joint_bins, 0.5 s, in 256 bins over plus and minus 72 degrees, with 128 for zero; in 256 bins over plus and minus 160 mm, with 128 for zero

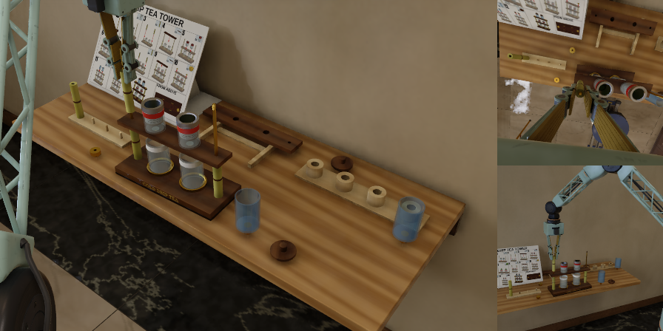R joints -24 44 87 0 49 36, 822 350 289, -1 0 -100, -21 -98 0, 21. Torso joints 162. Base. Camera -164 -387 957, 72 30 -63, 39 -92 0

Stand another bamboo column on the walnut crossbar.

128 130 129 128 125 128 16 128 128 128 128
